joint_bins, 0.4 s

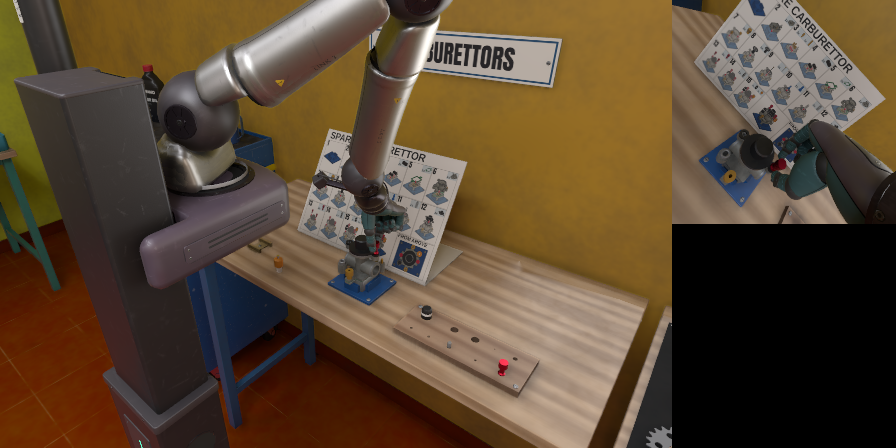R joints 63 61 31 130 -16 -25 -50, 388 -91 131, 0 0 -100, 97 26 0, 10, tips 15 28 124, 17 62 126, 7 45 69, -10 42 62, -22 41 56. Torso joints 913. Base. Camera -316 -592 657, 66 58 -48, 65 -76 -2

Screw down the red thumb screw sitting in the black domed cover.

128 128 128 128 128 128 128 0 123 136 127 134 120 127 128 128 128 128 128 128 128 128 128 128 128 128 128
